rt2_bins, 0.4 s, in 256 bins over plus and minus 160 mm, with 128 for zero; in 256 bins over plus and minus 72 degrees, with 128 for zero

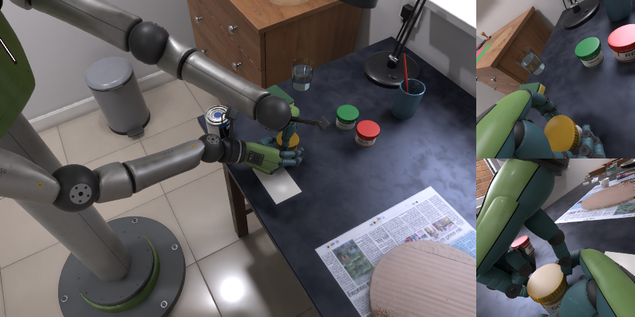R 677 153 25, 53 70 -48, 81 -59 3, 64, tips 15 6 125, 23 86 126, 6 84 125, -10 40 66, -21 39 60. L 678 155 59, 0 -1 -100, -18 -98 1, 51, tips 15 -12 125, 23 -78 125, 6 -79 125, -10 -43 56, -22 -42 51. Camera 681 -486 823, -13 59 -80, 99 12 -7

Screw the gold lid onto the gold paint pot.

0 128 128 129 128 128 128 116 128 131 128 128 123 128 128 123 128 128 128 128 128 128 128 128 128 128 128 128 126 158 126 140 134 129 122 130 128 122 130 128 128 128 128 128 128
